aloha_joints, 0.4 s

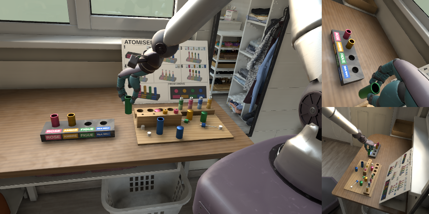R joints 22 46 32 102 -51 4 19, 602 89 141, 2 2 -100, 90 44 3, 17, tips 15 31 124, 23 63 125, 6 62 125, -10 42 56, -22 42 51. Torso joints 684. Camera -31 339 479, 76 -45 -47, -48 -87 7
[0.383, 0.799, 0.565, 1.779, -0.895, 0.069, 0.329, 0.17, 0.015, 0.031, 0.124, 0.023, 0.063, 0.125, 0.006, 0.062, 0.125, -0.010, 0.042, 0.056, -0.022, 0.042, 0.051, 0.684]

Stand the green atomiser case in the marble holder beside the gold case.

[-0.274, 0.812, -0.022, 1.620, -0.627, 0.031, 0.672, 0.02, 0.016, 0.049, 0.119, 0.022, 0.053, 0.122, 0.005, 0.054, 0.122, -0.010, 0.042, 0.057, -0.021, 0.041, 0.051, 0.684]
